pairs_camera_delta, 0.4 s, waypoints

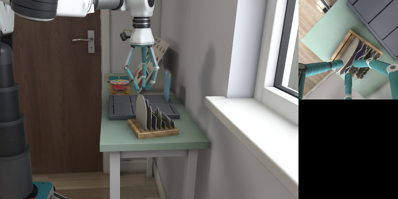R -23 -45 1037, 1 95 30, 91 -13 38, 24, tips 0 -19 200, 16 9 199, -16 9 199. Camera 1234, 3 -95 -30

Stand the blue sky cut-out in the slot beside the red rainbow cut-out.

position x=+20 y=-65 z=+43 rotation rx=-0.4 ry=-35.9 rz=-11.7 grip=-1 thumb thumb_x=+0 thumb_y=+1 thumb_z=-1 index index_x=+0 index_y=+0 index_z=+0 middle middle_x=+0 middle_y=+0 middle_z=+0
